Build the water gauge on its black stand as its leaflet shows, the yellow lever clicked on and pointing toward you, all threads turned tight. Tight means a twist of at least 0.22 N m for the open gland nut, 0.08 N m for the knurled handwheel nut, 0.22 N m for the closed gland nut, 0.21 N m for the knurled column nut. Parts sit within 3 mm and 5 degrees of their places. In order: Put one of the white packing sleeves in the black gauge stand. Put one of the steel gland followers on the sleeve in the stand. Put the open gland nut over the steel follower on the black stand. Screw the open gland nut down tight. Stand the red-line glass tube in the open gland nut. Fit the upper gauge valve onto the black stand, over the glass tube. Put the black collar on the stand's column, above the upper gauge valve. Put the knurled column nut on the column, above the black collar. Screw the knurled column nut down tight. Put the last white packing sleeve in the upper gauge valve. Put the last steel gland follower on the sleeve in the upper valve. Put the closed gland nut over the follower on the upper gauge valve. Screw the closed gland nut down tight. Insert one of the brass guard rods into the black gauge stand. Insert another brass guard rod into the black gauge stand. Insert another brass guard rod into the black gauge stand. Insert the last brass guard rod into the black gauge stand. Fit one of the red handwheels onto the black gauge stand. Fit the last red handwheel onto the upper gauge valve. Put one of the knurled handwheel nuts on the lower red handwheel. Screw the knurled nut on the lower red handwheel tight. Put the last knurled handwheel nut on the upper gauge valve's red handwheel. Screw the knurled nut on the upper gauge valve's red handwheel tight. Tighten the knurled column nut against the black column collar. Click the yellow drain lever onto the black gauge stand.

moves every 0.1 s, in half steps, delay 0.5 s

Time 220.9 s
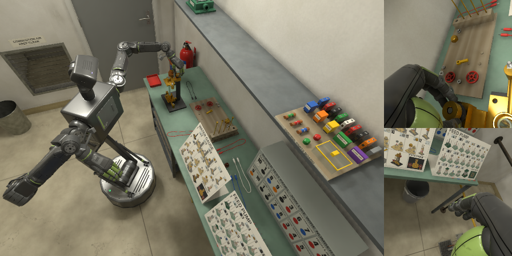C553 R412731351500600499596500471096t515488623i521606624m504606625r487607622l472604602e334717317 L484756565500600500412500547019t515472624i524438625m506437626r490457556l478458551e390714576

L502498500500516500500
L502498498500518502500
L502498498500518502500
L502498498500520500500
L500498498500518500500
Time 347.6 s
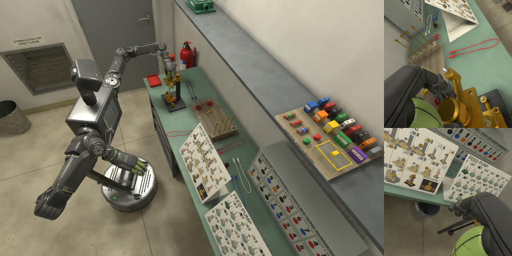C553 R439731355500600500600500494096t515488623i521606624m504606625r487607622l472604602e370717304 L466756558500600500455500589032t516478624i524431626m506431625r490457556l478458551e389724572

Lt499491498i499505499m500504499
Lt500501500i500499500m500499500
Lt500503500i500497500m500497500
Lt499505500i500495500m500495500
Lt498511499i500488499m500488499r500502504l500502504
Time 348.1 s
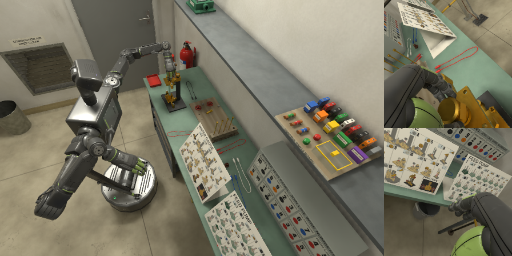C553 R439731355500600500600500494096t515488623i521606624m504606625r487607622l472604602e370717304 L467757558500600500469500595032t517478624i524430626m507431625r490457556l478458551e392725571

Lt498508500i500490499m500490500r500501503l500501503
Lt498504500i500495499m500494500r500502507l501502506
Lr500501504l501501503
Lr500500504l500500502
L499498497500496500500r500500502l500500502
L498498499500470500500r500500502
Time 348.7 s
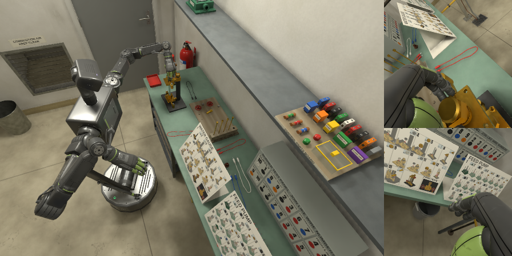C553 R439731356500600499600500494096t515488623i521606624m504606625r487607622l472604602e370717304 L467757558500600500470500595053t517488624i524419625m507420625r490458558l478460553e392725571

L498498499500444500500r500500502
L498498499500430500500r500500502l500500502
L498498499500428500500r500501501e437482500
L498496499501430498500r500501501
L498496499501428498500l501500501
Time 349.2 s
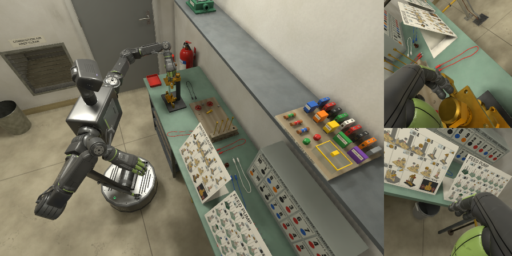C553 R439731355500600500600500494096t515488623i521606624m504606625r487607622l472604602e370717304 L467757558500600500461500592054t515488624i524419625m507419625r490459564l478460558e389724572

L498498499500428500500
L501498498500428500500
L501498498500430500500e480484495
L498498499500428500500
L500498500500428500500
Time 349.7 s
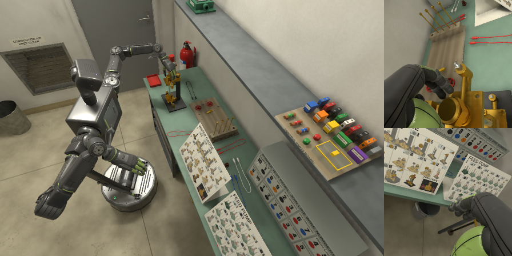C553 R439731355500600499600500494096t515488623i521606624m504606625r487607622l472604602e370717304 L467757558500600500412500548054t515488624i524419625m507419625r490460566l478461560e373719571

L501498498502428501500
L501498498502428501500e530508506
L501498498501428498500
L502498501501428498500
L500498500500432500500
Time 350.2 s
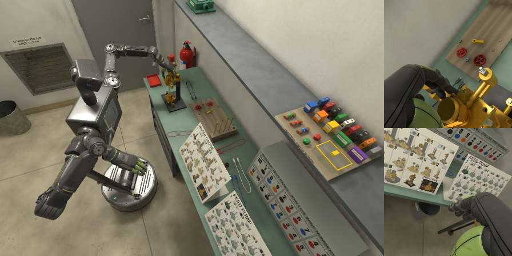C553 R439731355500600500600500494096t515488623i521606624m504606625r487607622l472604602e370717304 L467756558500600500401500484054t515488624i524419625m507419625r490460566l479461560e368714570

L501498498500458500500
hold
hold
hold
hold
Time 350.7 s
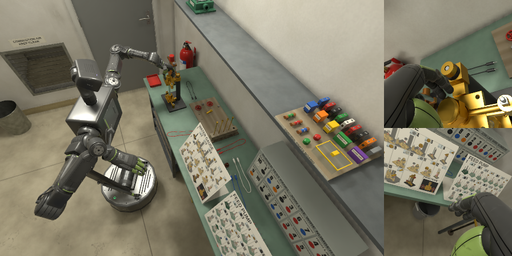C553 R439731355500600500600500494096t515488623i521606624m504606625r487607622l472604602e370717304 L467756558501600500433500426054t515488624i524419625m507419625r490460566l479461560e380718572

hold
Lt500495500i500505500m500505500
hold
Lt500495500i500505500m500505500
L498498499t500496500i500504500m500505500
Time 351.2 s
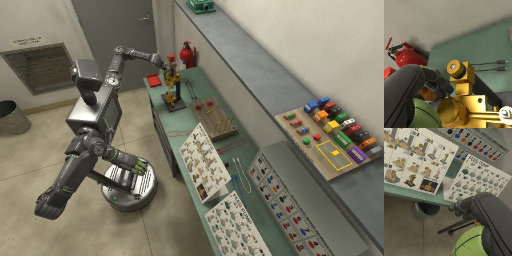C553 R439731355500600500600500494096t515488623i521606624m504606625r487607622l472604602e370717304 L467756558500600500437500422054t515488624i524419625m507419625r490460566l479461560e382719572

Lt500496500i500504500m500505500
Li500504500m500505500
Lt500496500i500504500m500505500
Lt499496500i500504500m500502500
Lt499499500i500504500m500500499
Lt500489498i499504499m500506498r500500499l500500499
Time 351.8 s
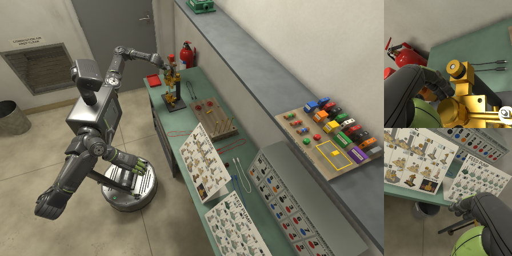C553 R439731355500600500600500494096t515488623i521606624m504606625r487607622l472604602e370717304 L467756558500600500437500422041t515482624i524425625m506426625r490460566l479461560e382719572

Lt502476494i498510498m499513496r500500497l500500497
Lt503466489i498515496m499517494
Li498515496r500500497
Lt503467488i498517495m499518493r500500497l501500498
Ll501499498
Lr500500497l501499498
Lr500500497l500500498
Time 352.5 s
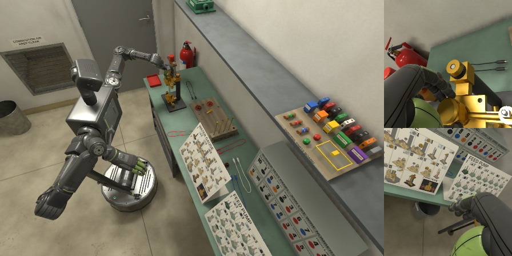C553 R439731355500600500600500494096t515488623i521606624m504606625r487607622l472604602e370717304 L467756558500600500437500422032t515477624i524430625m506430625r490460564l479460558e382719572

hold
Lr500499497l500500498
L497498501
hold
Lr499499499l500499498
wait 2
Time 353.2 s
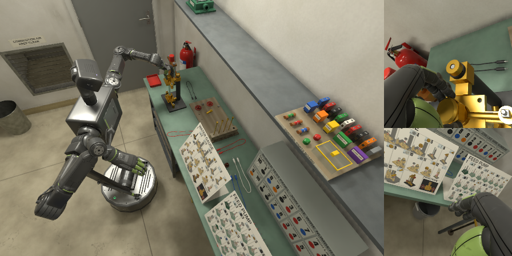C553 R439731355500600500600500494096t515488623i521606624m504606625r487607622l472604602e370717304 L467756558500600500437500422032t515477624i523430625m506430625r491459558l479460553e382719572

L499498502499538502500r500499499l500499499
L499498502499570502500e438470494
L497498501499552497500
L498498499499520497500t496467488i499518495m501514495r500499500
hold
Lt493468488
L500498500500502500500
L499498502500508500500t492468488i497515495m500515494
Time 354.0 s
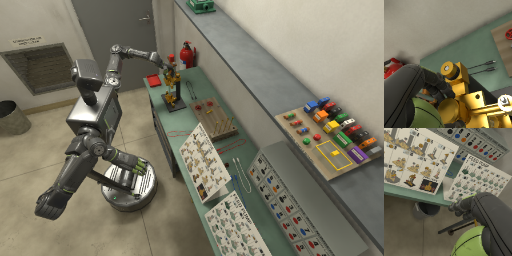C553 R439731355500600500600500494096t515488623i521606624m504606625r487607622l472604602e370717304 L467756558499600500417499445030t522477624i523430625m505433625r490458556l478458551e373715571

L499498502500516500500
L499498502500520500500t491468488i498515496
L499498502500518500500
L498498504500512500500t489468488m501515494
hold
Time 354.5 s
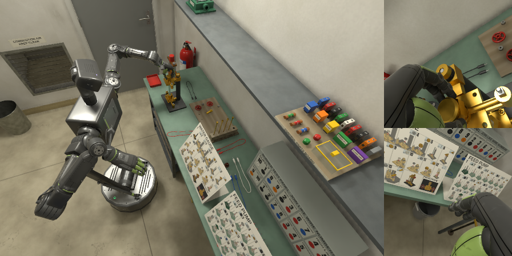C553 R439731355500600500600500494096t515488623i521606624m504606625r487607622l472604602e370717304 L467756558500600500414500449029t522476624i525432625m505432625r490457556l478458551e372715571

hold
L498498504500510500500
L498498504500518500500t488468488i497513496
L498498504500520500500
L498498504500518500500
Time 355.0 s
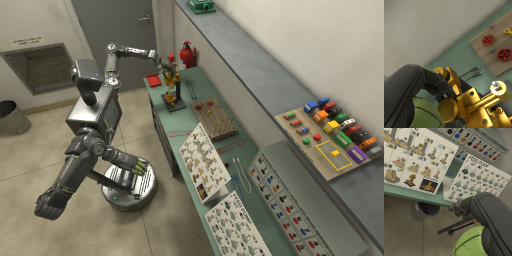C553 R439731355500600500600500494096t515488623i521606624m504606625r487607622l472604602e370717304 L467756558500600500408500460028t521476624i525433625m505432625r490457556l478458551e371714570

L500498504500512500500t487468488
hold
Lt486468487m502516494
hold
Lt493476492i499510497m501512496
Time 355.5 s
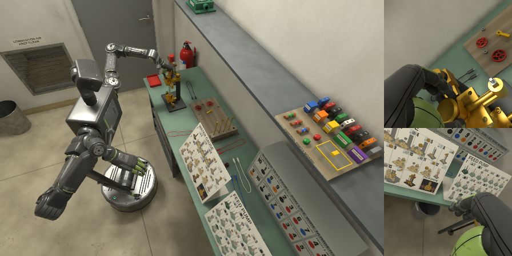C553 R439731355500600500600500494096t515488623i521606624m504606625r487607622l472604602e370717304 L467756558500600500405500470028t521476624i524433625m505432625r490457556l478458551e369713570

Lt496491498i500503499m499505498
Lt500501500i500499500m499499500
Lt500503500i499497500m499497500
Lt499505500i499495500m499495500
Lt496511500i499487500m500488500r500502503l500502504
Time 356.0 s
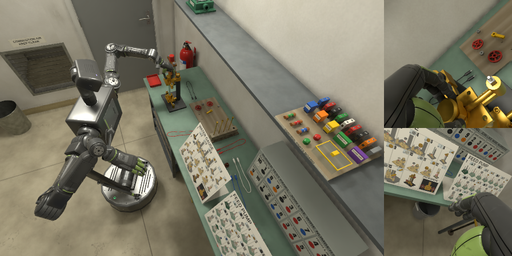C553 R439731355500600500600500494096t515488623i521606624m504606625r487607622l472604602e370717304 L467756558500600500404500472029t520476624i524433625m506432625r490457556l478458551e369713570

Lt493511500i499486500m501490500r500502506l500501503
Lt494507500i500492500r500501504l501502506
Lt497501500i500499500m501498500r500501503
Lt499498500m501500500r500500502l500500503
L499496497l500500502
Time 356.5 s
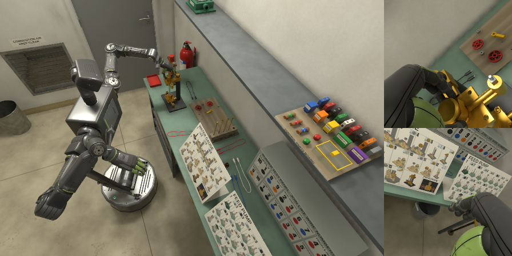C553 R439731355500600500600500494096t515488623i521606624m504606625r487607622l472604602e370717304 L467756558500600500404500473038t521481624i524428625m504428625r490457556l478458551e369713570

L498488499r500500502l500500502
L498480499r500500502
L498468499r500500502
L501462498r500500502l500500501
L501466498
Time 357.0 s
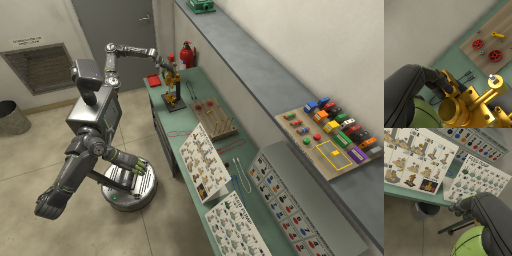C553 R439731355500600500600500494096t515488623i521606624m504606625r487607622l472604602e370717304 L467756558500600500404500473054t515488624i524419625m506419625r490459562l478460557e369713570

L501478498l501501501
L500488500
hold
hold
L515494483t500494500i500506500m500506500
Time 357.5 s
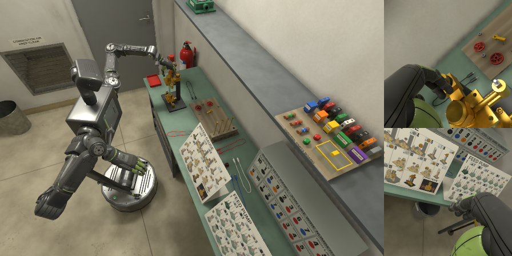C553 R439731355500600500600500494096t515488623i521606624m504606625r487607622l472604602e370717304 L467749558500600500404500473053t515487624i524419625m506419625r490459565l478460559e370714570

L534490463501500498500t500488500i500512500m500512500
L553488443502500496500t500488500i500512500m500512500
L565486432502500496500t500489500i500511500m500511500
L569484427500500496500t500497500i500504500m500506500
L569482427500498496500t500497500i500503500e622554482
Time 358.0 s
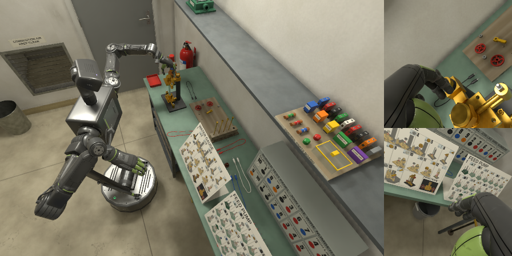C553 R439731355500600500600500494096t515488623i521606624m504606625r487607622l472604602e370717304 L467747558500600500404500473053t515487624i524419625m506419625r490459565l479461560e372715571

L567482428503498495500m500502499e614540472
L566484425503500495500t501488497i499506499m500506498r500500499l500499498
L566490425502500496500t500495499i500502500m500502499r500501500l500500499
L566498425502500496500t501487496i499506498m500506498r500500498l500500498
L564508429503500495500t499505501i501498500m500496501r500500501l500500501
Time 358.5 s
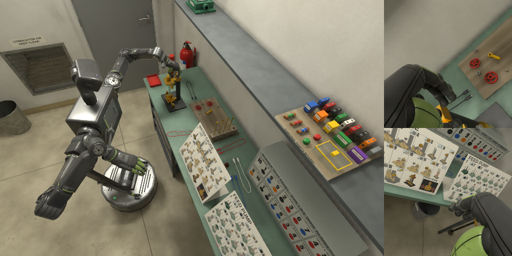C553 R439731355500600499600500494096t515488623i521606624m504606625r487607622l472604602e370717304 L483744542503600500404503473025t515474624i524434625m506435626r490459565l479461560e400728570

L564516429503500495500i501497501
L563522431501498494500
L563524431501498494500
L563526431501500494500t500501501
L563526431501500494500
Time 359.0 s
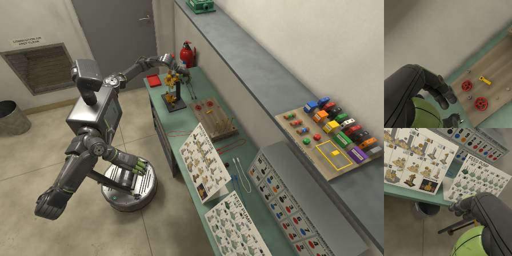C553 R439731355500600499600500494096t515488623i521606624m504606625r487607622l472604602e370717304 L502741522507600502404507472009t516464622i523439624m506440624r490460564l479461558e427734557

L562526433503500495500e546504438
L562524433503500495500e543500436
L562524433501498494500
L563526431501498494500
L562524433501500494500
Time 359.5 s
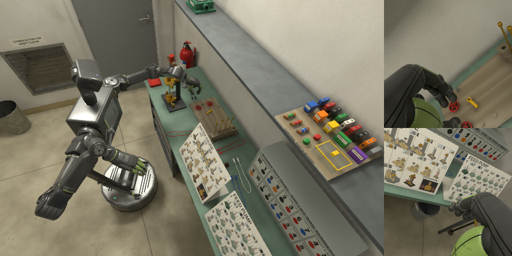C553 R439731355500600500600500494096t515488623i521606624m504606625r487607622l472604602e370717304 L520748502511599503405512472021t515471624i524435626m506435625r490460566l479461560e444738541

L562526433501500494500
L564526434501500494500
L561524436501500494500
L547518450501500494500
L531512469
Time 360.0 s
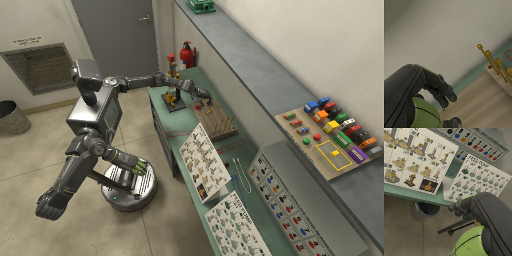C553 R439731355500600500600500494096t515488623i521606624m504606625r487607622l472604602e371718304 L539756483515599505406516471021t515471625i524435626m506435625r490460566l479461560e455738521

L514504489
L502498501
hold
hold
hold
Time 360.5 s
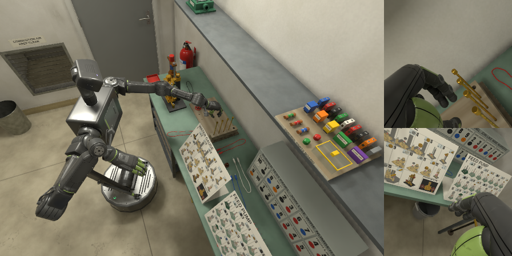C553 R439731355500600500600500494096t515488623i521606624m504606625r487607622l472604602e371718304 L554763466519598506406520471021t515471625i524435626m506435625r490460566l479461560e460736499

hold
L499510497
L500522496
L501536494
L500542496
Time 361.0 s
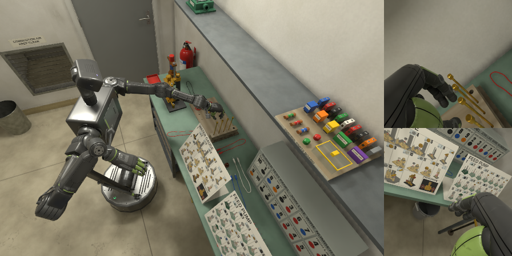C553 R439731355500600500600500494096t515488623i521606624m504606625r487607622l472604602e371718304 L556763465520598506406521471021t515471625i524435626m506435625r490460566l479461560e460736498

L499538497
L498524499
L496510503
hold
hold
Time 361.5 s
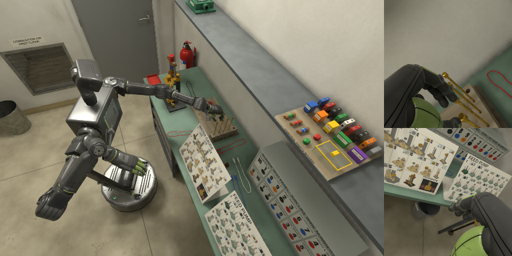C553 R439731355500600500600500494096t515488623i521606624m504606625r487607622l472604602e371718304 L556769463519598506406520471021t515471625i524435626m506435625r490460566l479461560e460739496

hold
hold
hold
hold
hold
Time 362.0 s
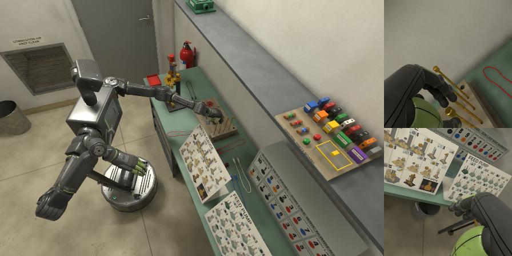C553 R439731355500600500600500494096t515488623i521606624m504606625r487607622l472604602e371717304 L556774463520598506406520471021t515471625i524435626m506435625r490460566l479461560e459741496

Lt500494500i500506500m500505500
hold
L498498504t500494500i500506500
Lt500495500i500506500m500505500
L496498503t500495500i500506500m500505500
Lt500499500i499507500m500502500
L496498503500498500500t500497499i499503499
Lt501490497i499504498m500505498r500500499l500500499
Lt502483494i499505497m500507496r500500497l500500497
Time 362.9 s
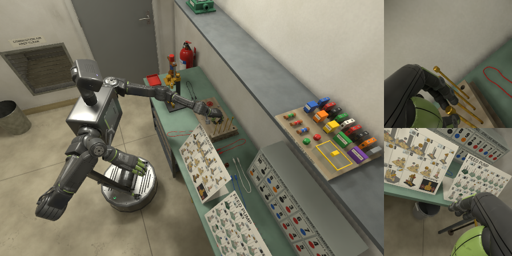C553 R439731355500600500600500494096t515488623i521606624m504606625r487607622l472604602e371718304 L556774463520598506406520471009t515465625i524442626m506440625r490460566l479461560e459741496

L498498504m500508496l501500497
L498494504t501485495i499505498m499509496r500500497
L498488504r500500497l501499498
L498478504l500500498
L497468501r500500497l500500498e502480501
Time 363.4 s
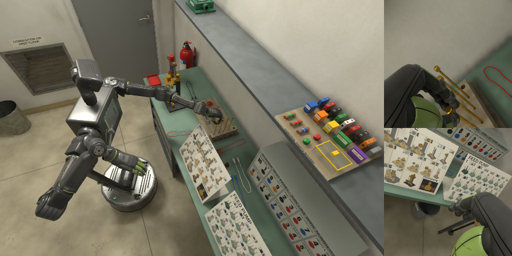C553 R439731355500600500600500494096t515488623i521606624m504606625r487607622l472604602e371718304 L556774463519598506407520470004t515463625i524447625m506441626r490460565l479461559e459741496

L497456501r500500497l500500498e503474499
L496448503l500499498e504472496
L496444503t500485494i498505498m500510495r500499497l500499498e503470495
L497446501t501483493i498506498m500511495l500499498
L497460501t501481492m500512494
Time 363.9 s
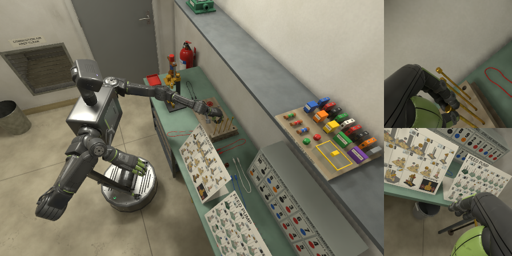C553 R439731355500600500600500494096t515488623i521606624m504606625r487607622l472604602e370717304 L556770463519598506407520470002t516462624i524448625m506441626r490460561l479460555e460739496

L496480503r499499499l500499499
Ll500499499
Lr499499499
hold
L490490511500502500500
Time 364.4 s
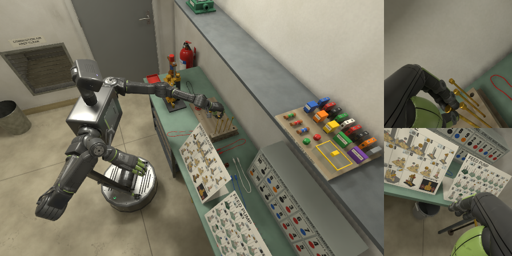C553 R439731355500600500600500494096t515488623i521606624m504606625r487607622l472604602e371717304 L556757463519598506407520471002t515461624i524448625m506441625r491459557l479459552e461732495

L479476525500504500500
L465460543498508499500
L452446561498510499500
L446440569500512500500
L443438570499512502500
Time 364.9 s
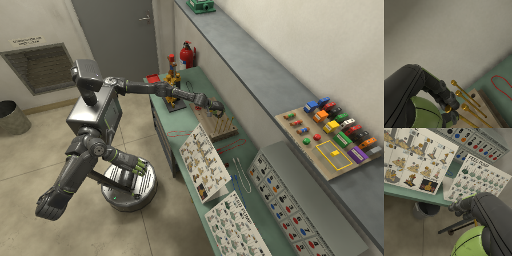C553 R439731355500600500600500494096t515488623i521606624m504606625r487607622l472604602e371717304 L556756464519598506406520471002t515461624i524448625m507441625r490458556l478458551e461731497

L444436568499512502500
L444436568499512502500e470480574
L444436568499512502500
L443436570500512500500t500482493m499513494r500499500
L444436568500512500500
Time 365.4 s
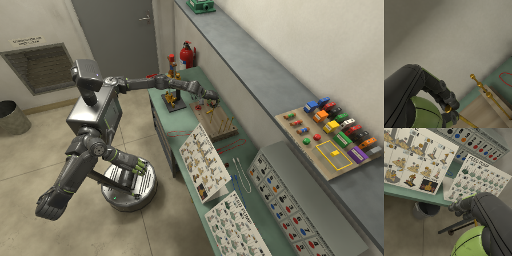C553 R439731355500600500600500494096t515488623i521606624m504606625r487607622l472604602e371718304 L544742479521598504404521480002t515461624i524448625m507441625r490458556l478458551e456732518

L446436569499512502500
L446436569499512502500
L445436566499512502500
L444436568500512500500
L444438568500512500500
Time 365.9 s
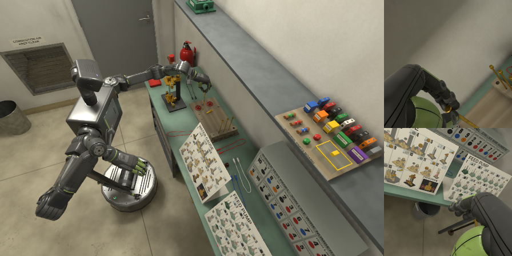C553 R439731355500600500600500494096t515488623i521606624m504606625r487607622l472604602e371718304 L529725497522598502403522491002t515461624i524448625m506441625r490457556l478458551e447727537

L442442572499512502500
L439448573499512502500
L439458575500512500500
L436470580500514500500
L433480581500514500500e445500540
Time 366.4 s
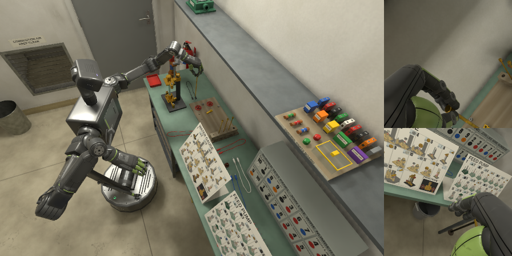C553 R439731355500600500600500494096t515488623i521606624m504606625r487607622l472604602e371718304 L514709516521598499402521502002t515461624i524448625m506441625r490457556l478458551e438721549

L432490583500514500500t500482493i499504498m499514493e438502541
L432494583500514500500t499485494i499503499m499512494
L433496581499514502500t499488496i500501500m499511495
L433498581499516502500m500511495
L431500582500516500500i499502499
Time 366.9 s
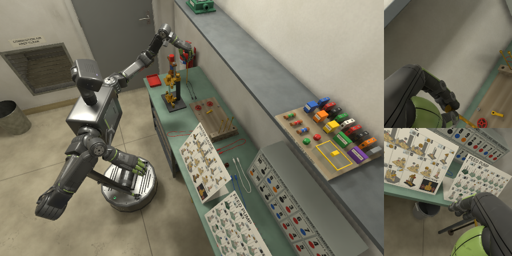C553 R439731355500600500600500494096t515488623i521606624m504606625r487607622l472604602e371717304 L497699537521598497403521514002t515461624i524448625m506441625r490457556l478458551e425719559

L438518572500512500500
L448546559500510500500
L465560539500508500500
L482552518t500485495
L495536502t499486495
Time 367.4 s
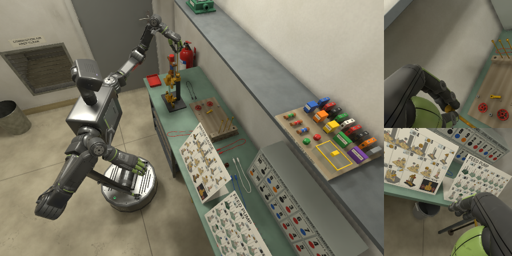C553 R439731355500600500600500494096t515488623i521606624m504606625r487607622l472604602e370717304 L479699560520598494406521528002t515462624i524448625m506441625r490457556l478458551e410720567

Li500501500
hold
hold
hold
L498498499
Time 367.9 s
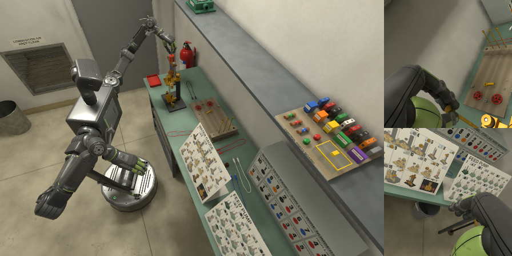C553 R439731356500600499600500494096t515488623i521606624m504606625r487607622l472604602e370717304 L471712570520598493408521533002t515462624i523448625m506441625r490457556l478458551e389722572

hold
hold
L497500496
L496500496
L492500494
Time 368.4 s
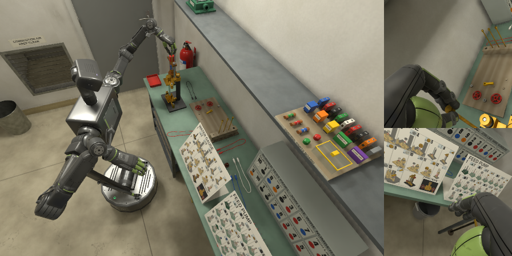C553 R439731356500600499600500494096t515488623i521606624m504606625r487607622l472604602e370717304 L472712569520598493408521533002t514462624i524448625m506441625r490457556l478458551e389722572

L489502495
L489504495
L488504492
L488502492
L489502495
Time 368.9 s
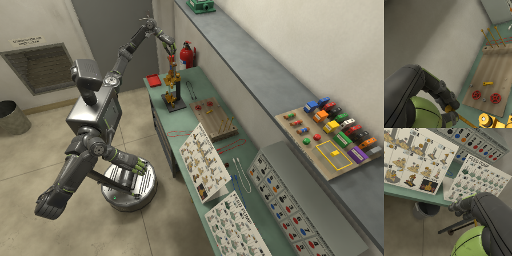C553 R439731356500600499600500494096t515488623i521606624m504606625r487607622l472604602e370717304 L471713569520598493408521533002t514462624i524448625m506441625r490457556l478458551e387721572

L492502494
L494502495
L496500496
hold
hold
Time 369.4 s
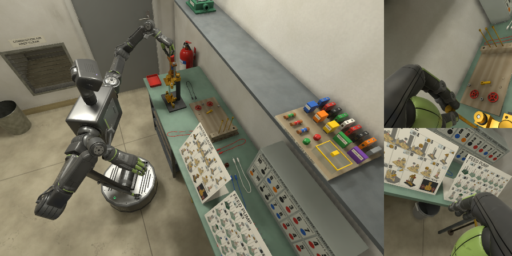C553 R439731355500600500600500494096t515488623i521606624m504606625r487607622l472604602e370717304 L468714567520598493408521533002t514462624i524448625m506441625r490457556l478458551e381720572

L498498499
hold
hold
Lt500487495m499512494
hold
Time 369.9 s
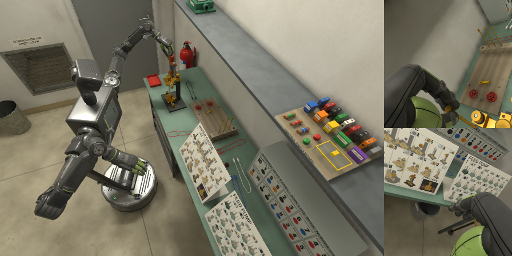C553 R439731355500600499600500494096t515488623i521606624m504606625r487607622l472604602e370717304 L467715567520598493408521533002t514462624i524448625m506441625r490457556l478458551e379720572

hold
L500498496
L501498494
hold
hold
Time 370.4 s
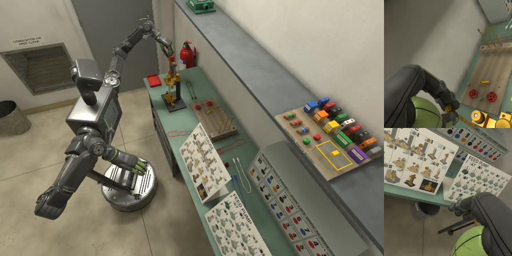C553 R439731355500600499600500494096t515488623i521606624m504606625r487607622l472604602e370717304 L467715567520598493408521533002t515462624i524448625m506442625r490457556l478458551e379719572

hold
L501500498
L500504500
L498504499
L499502497
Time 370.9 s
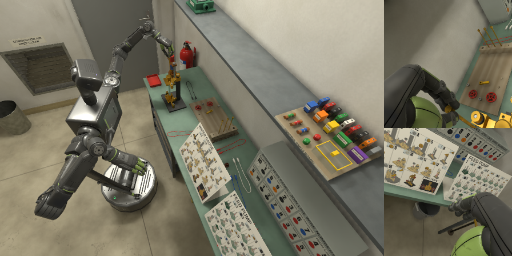C553 R439731355500600500600500494096t515488623i521606624m504606625r487607622l472604602e370717304 L467715566520598493408521533002t515462624i524448625m506442625r490457556l478458551e379720572

L499502497
hold
hold
hold
L500502500
L500506500
